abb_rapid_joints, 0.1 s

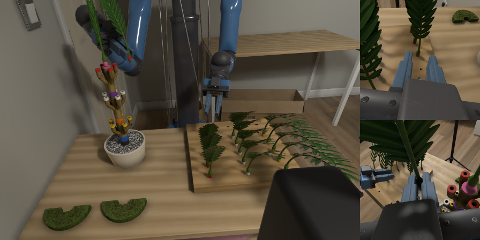R joints 28 24 122 59 -100 -31, 577 -263 1078, 69 60 -42, 65 -76 0, 10. L joints -21 9 105 1 -57 -2, 624 -3 866, 78 -33 -54, -39 -92 0, 26. Torso joints 578. Base. Camera 1266 -165 1264, -84 6 -55, 11 99 -6
T_ROB_R: MoveAbsJ [27.7,24.3,122.3,59.3,-99.6,-31.1], vmax, fine, tool0;
T_ROB_R: g_MoveTo 10.5;
T_ROB_L: MoveAbsJ [-21.5,9.1,105.0,1.5,-56.6,-1.5], vmax, fine, tool0;
T_ROB_L: g_MoveTo 26.3;
Set_torso [578.4];
Set_base [0.0,0.0,0.0];

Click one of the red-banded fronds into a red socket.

T_ROB_R: MoveAbsJ [32.4,25.3,124.3,56.5,-99.2,-27.4], vmax, fine, tool0;
T_ROB_R: g_MoveTo 0.5;
T_ROB_L: MoveAbsJ [-26.8,13.2,95.4,-13.8,-54.2,15.8], vmax, fine, tool0;
Set_base [-0.1,0.1,0.0];
